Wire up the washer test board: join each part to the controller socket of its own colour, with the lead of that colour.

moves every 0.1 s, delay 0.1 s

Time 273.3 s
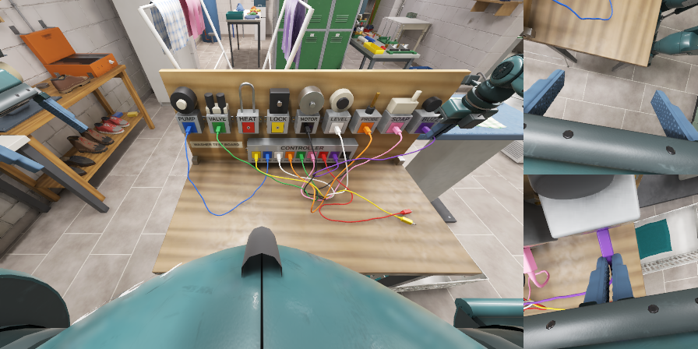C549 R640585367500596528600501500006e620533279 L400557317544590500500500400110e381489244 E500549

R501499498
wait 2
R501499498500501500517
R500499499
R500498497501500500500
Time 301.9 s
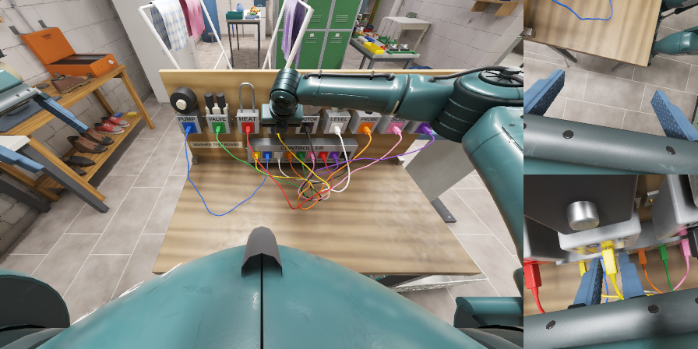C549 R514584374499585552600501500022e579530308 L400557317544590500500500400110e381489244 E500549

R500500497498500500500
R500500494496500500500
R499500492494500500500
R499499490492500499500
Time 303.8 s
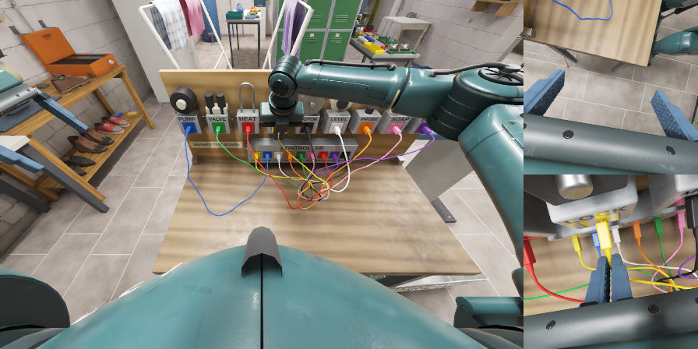C549 R513584366500594534600500499004e577530309 L400557317544590500500500400110e381489244 E500549

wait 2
R500500501
R500500504
R500500506
R500500509
R500500511
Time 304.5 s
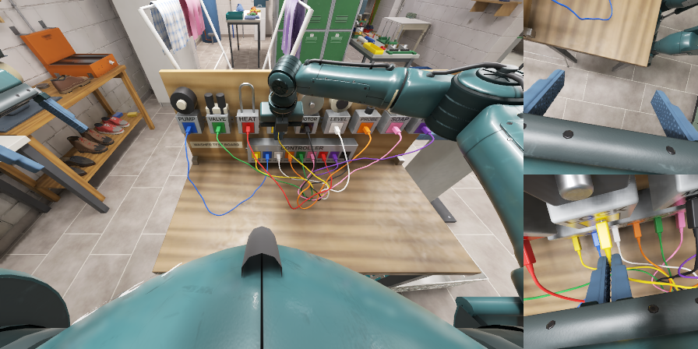C549 R513584366500595532600500499004e577530309 L400557317544590500500500400110e381489244 E500549

R500500513
R500500514
R500500517
R500500519
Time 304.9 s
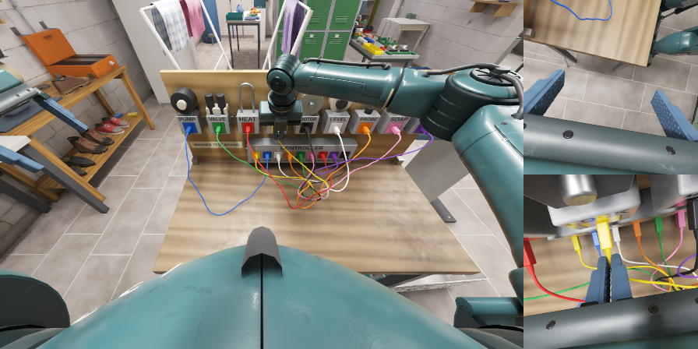C549 R513584367501595531600499500004e575530310 L400557317544590500500500400110e381489245 E500549

R501500521
R500500521e497497500
R500500521
R500500522
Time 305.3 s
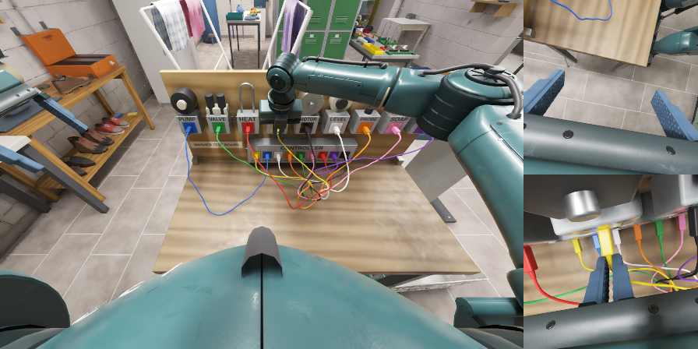C549 R513584369501596530600499500006e574530311 L400557317544590500500500400110e381489245 E500549

R500503503500500500500
hold
R499503503
hold
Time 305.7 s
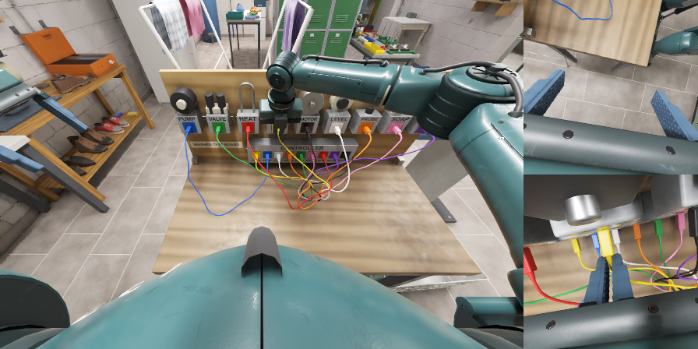C549 R513585368501596528600499499006e574529309 L400557317544590500500500400110e381489244 E500549

hold
hold
R499501501
R499501499
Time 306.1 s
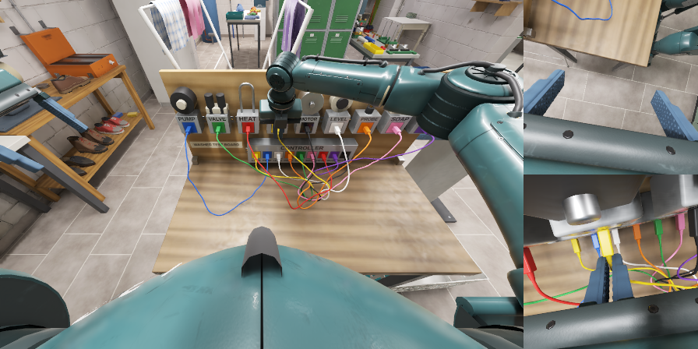C549 R513585368501596528600499499006e573530310 L400557317544590500500500400110e381489244 E500549

R499501498
hold
hold
R499501499499500500517
hold
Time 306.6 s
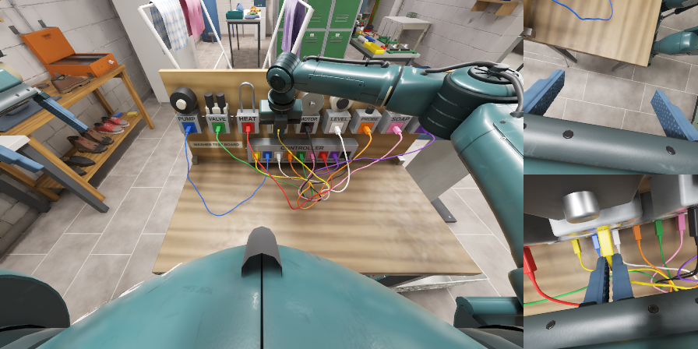C549 R513585368501596530600499499006e574530309 L400557317544590500500500400110e381489244 E500549

R499500497500499500500
R500498493501498500500
R502495489502497500500
R504493485503496501500
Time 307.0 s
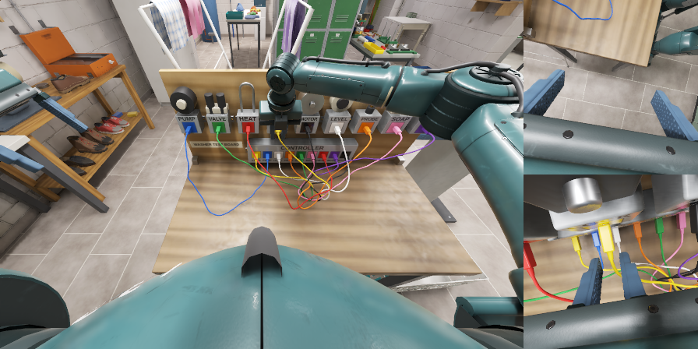C549 R513584366501596530600499501023e575529309 L400557317544590500500500400110e381489244 E500549

R509492482503493501500
R516491481502490501500
R524490482501487501500e535493485
R530490482501485500540
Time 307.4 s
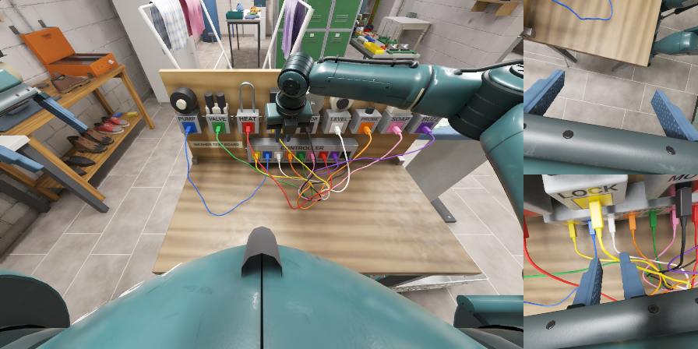C549 R517581359496594534599500511023e585528306 L400557317544590500500500400110e381489244 E500549

R533491482500483500540
R533491483500483501540
R534490484500483501540
R534491484500483501540
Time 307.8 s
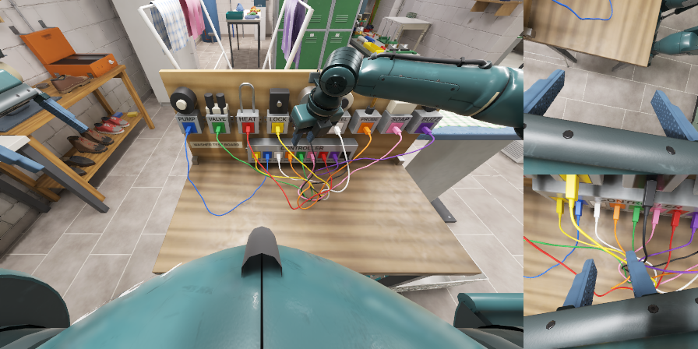C549 R531577351487593534594500535042e603527296 L400557317544590500500500400110e381489244 E500549

R533490483500482501540
R533491483500482501540
R534490483501483501540
R534491483501483501500
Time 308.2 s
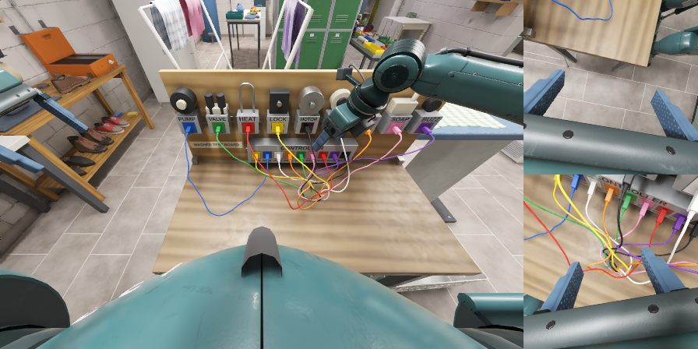C549 R546572344478593530581500559078e617529282 L400557317544590500500500400110e381489244 E500549

R533491483500483501500
R533491484500483501500
R534490484500482501500
R534490484500482501500
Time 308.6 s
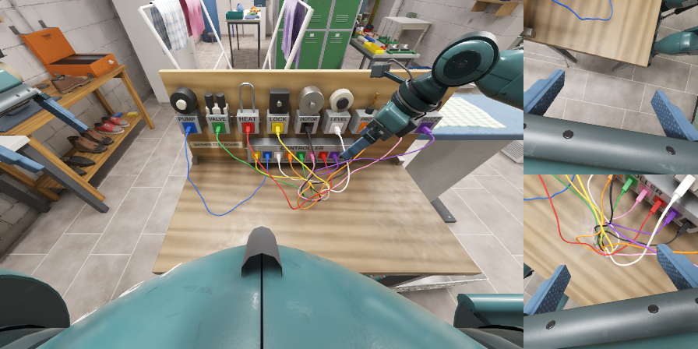C549 R561568336469592525564500577109e627531267 L400557317544590500500500400110e381489244 E500549

R534490484500483501500
R533490483500483501500
R534490483500482501500
R534490484500482502500
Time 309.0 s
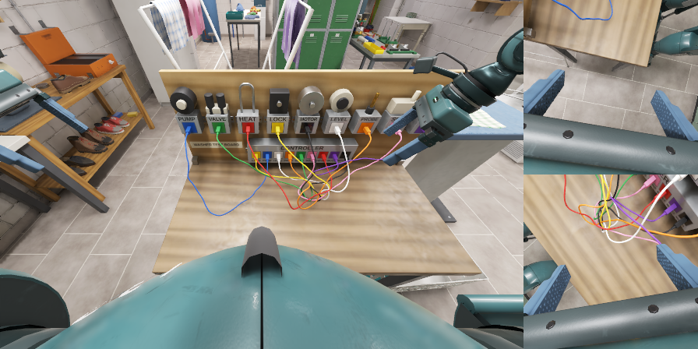C549 R576564329462591516541500591109e631532256 L400557317544590500500500400110e381489244 E500549

R534490484500483502500
R532490484500483501500
R529491486500485501500
R526493488500487501500
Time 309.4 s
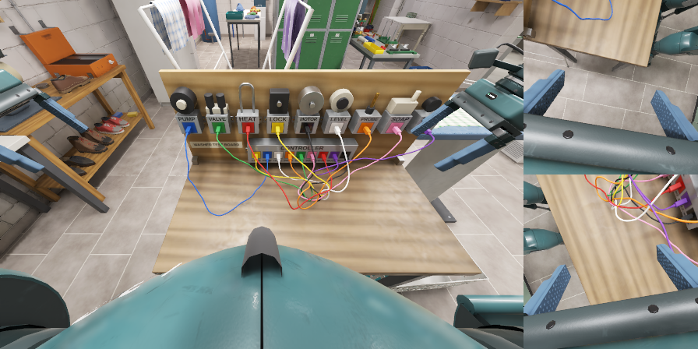C549 R591559321457590506516501599109e633533249 L400557317544590500500500400110e381489244 E500549

R519495491500490500500
R511497494499494500500
hold
R501500500
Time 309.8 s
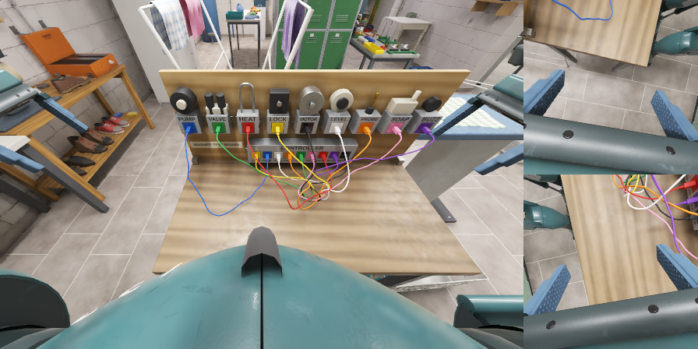C549 R599557317456590500501501600109e633533248 L400557317544590500500500400110e381489244 E500549

R500500500
hold
hold
hold
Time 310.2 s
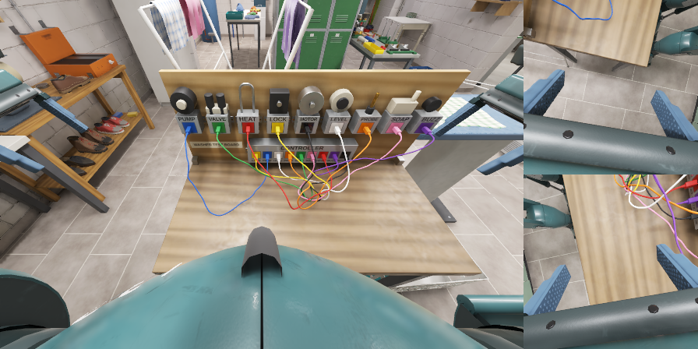C549 R600557317456590499500501600109e633533248 L400557317544590500500500400110e381489244 E500549

hold
hold
hold
hold
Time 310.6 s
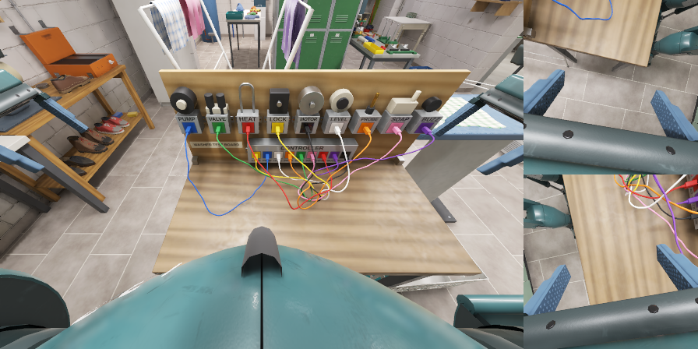C549 R600557317456590499500501600109e633533248 L400557317544590500500500400110e381489244 E500549

done
